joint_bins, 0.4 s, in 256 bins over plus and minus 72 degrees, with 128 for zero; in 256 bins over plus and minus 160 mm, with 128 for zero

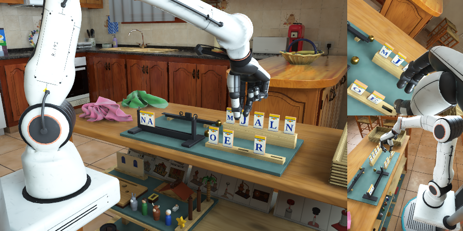R joints 44 8 106 25 51 -80, 544 -309 156, 1 1 -100, 100 0 1, 23, tips 21 44 177, 34 88 178, 9 89 178, -14 57 94, -30 56 85. Torso joints 395. Camera -351 -650 425, 79 54 -29, 56 -83 -1

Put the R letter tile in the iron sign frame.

137 145 116 133 130 114 43 128 128 128 128 128 128 128 128 128 128 128 128 128 128 128 128
